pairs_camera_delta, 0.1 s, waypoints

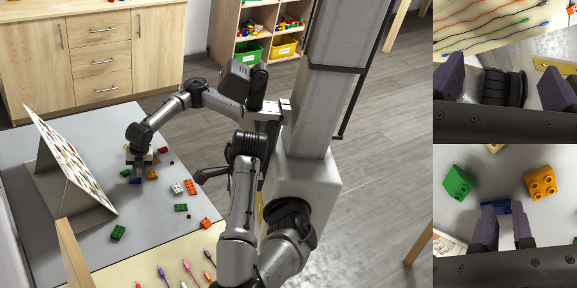R -289 99 1588, -11 76 64, 99 1 16, 20. L 49 141 1017, -12 76 63, -3 -64 77, 94. Base. Camera 1182, 11 -76 -64

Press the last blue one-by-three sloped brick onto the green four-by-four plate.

R: position x=+0 y=+2 z=+2 rotation rx=-0.2 ry=+1.0 rz=+1.0 | L: position x=+0 y=+0 z=+0 rotation rx=+0.6 ry=+0.6 rz=+0.1 | base forward=+0 left=+0 turn_left=+0.0
